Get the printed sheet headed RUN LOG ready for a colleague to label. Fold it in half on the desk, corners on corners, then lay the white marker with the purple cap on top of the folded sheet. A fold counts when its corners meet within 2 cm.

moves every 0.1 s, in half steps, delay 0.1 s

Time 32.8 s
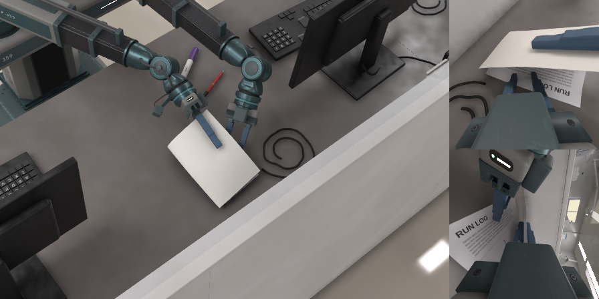C558 R509888496560537429512408462002e449865551 L514904496474564427406500534030e513865559

R501516504
hold
hold
hold
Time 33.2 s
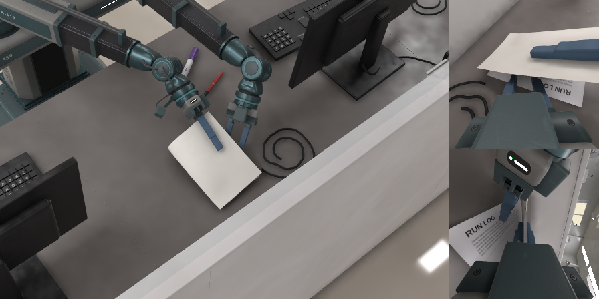C558 R510891497558542431517410460002e451865550 L514904496474563427406500534030e513865559

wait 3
L498494501498500501500
L502488506494498502500
L511484522493486501500
L520486538494472502500
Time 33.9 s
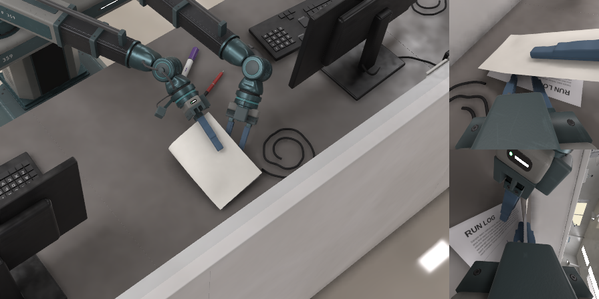C558 R510891496559542431517410460002e450865550 L515903497475561425405500532030e512865563

L527486540494466502500
L532486531493466501500
R497506500503500503500 L538482520492466499500
R497512503505500506500 L541476507489470499500
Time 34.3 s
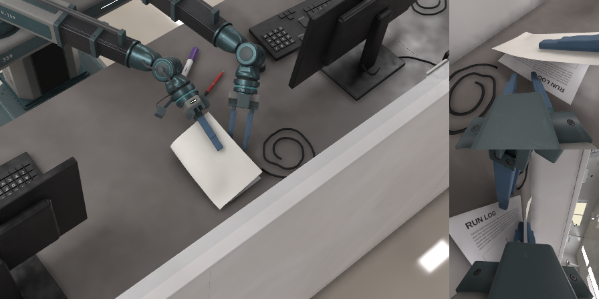C558 R510891496559542431517410460002e450865550 L520901504491558419401500510030e507865571

R498516504508500506500 L536466490483480499500
R498516504508498506500 L529460475480492499500
R497516503508498506500 L521466463483500499500
R497514503508500506500 L510476454489506499500
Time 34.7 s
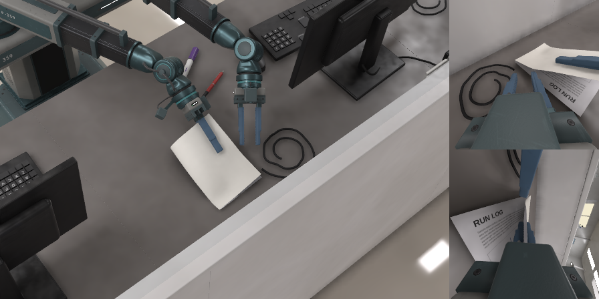C558 R510895497557549434522413455002e451865549 L529894501504547412400500495030e509865572

R497508503 L492488451494512500500
R498500501 L475496453500518500500
L466508458507522499500
L464518465511520498500
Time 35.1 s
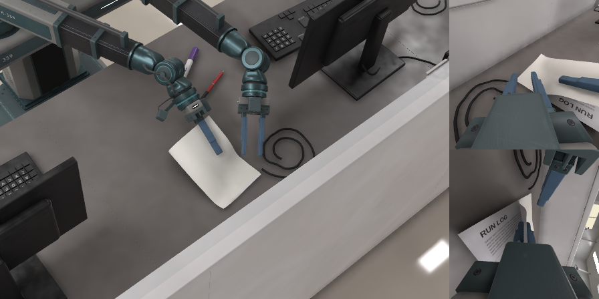C558 R510897497556552435524415453002e452865548 L528893492497545411400500504030e512865565

L477512480507512499500
L492502497503504500500
hold
hold
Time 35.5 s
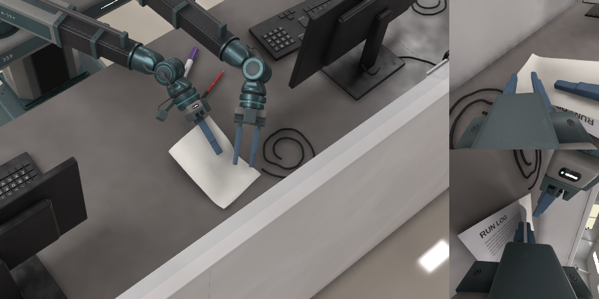C558 R510897497556552435524415453002e452865548 L523896487488550414401500513030e513865558

hold
hold
L500496500
L499496498
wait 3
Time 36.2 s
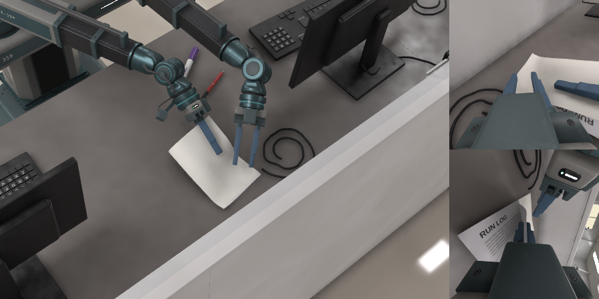C558 R510897497556552435524415453002e452865548 L523896487488549414401500513030e513865558

L496510498507504499500
L495524497514506498500
L496528495516504497500
L496526498516502497500
L498522501514502498500
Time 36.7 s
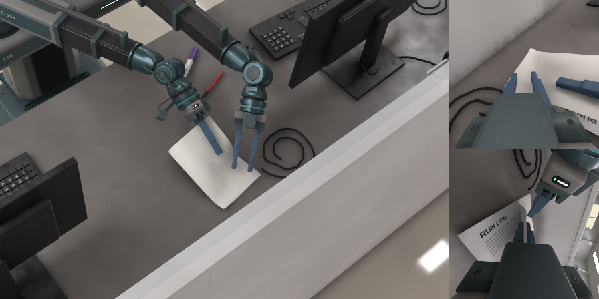C558 R510897497556552435524415453002e452865548 L522901486487558420401500516030e514865553

R498496501500500500524 L500518500511500498500
L500508500506500498500
L498502501
R498498501 L500502500502500499500
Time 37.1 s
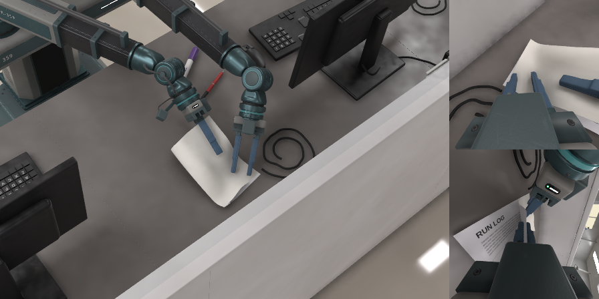C558 R510897497555552435524415453003e452864548 L522904486487563424401500517030e514864551

hold
hold
hold
hold
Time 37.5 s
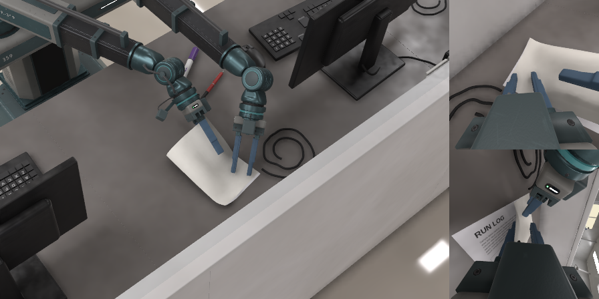C558 R510897497556552435524415453026e452864548 L522904486487563424401500517030e514864551

R497498503
R488498513
R477498525
R469498535
R468498539
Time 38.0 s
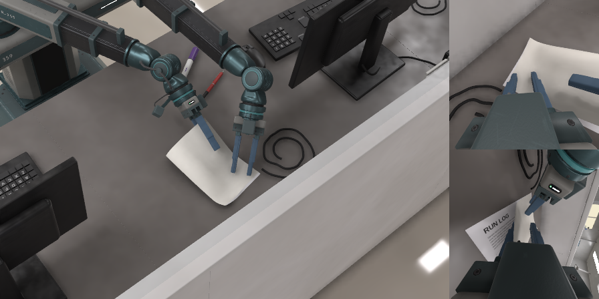C558 R506897501556552435524415453026e449865551 L522904486487563424401500517030e514865551

R468498539
R469500538
R468500536
R466500537
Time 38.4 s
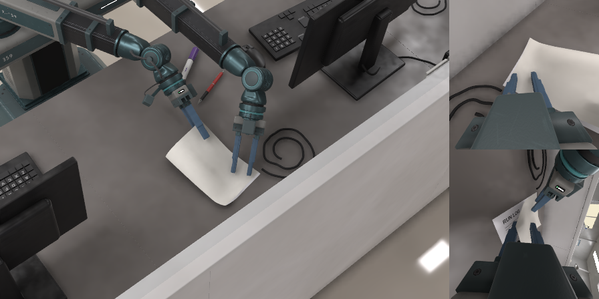C558 R498897510555552435524415453026e440865560 L522904486487563424401500517030e514865551

R468500539500500500500
R468500539
R468498536
R469498535
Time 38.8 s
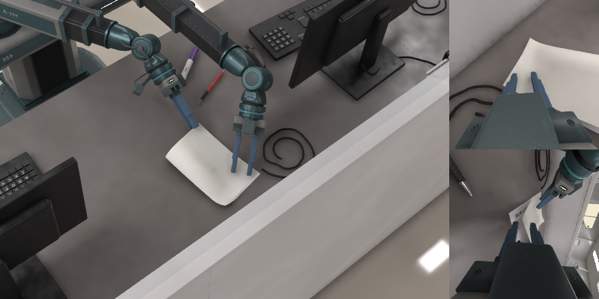C558 R491897519555552435524415453026e433865568 L522904486487563423401500517030e514865551

R481498521
hold
hold
hold
hold
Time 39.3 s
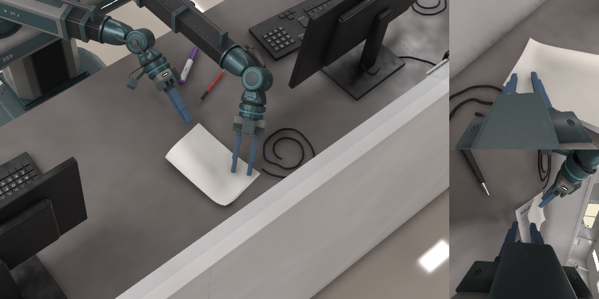C558 R489897522555552435524415453026e430865570 L522904486487563423401500517030e514865551

R481482482492494497474
R463464461483488493500
R463460448481486493500
R470464441482486494500
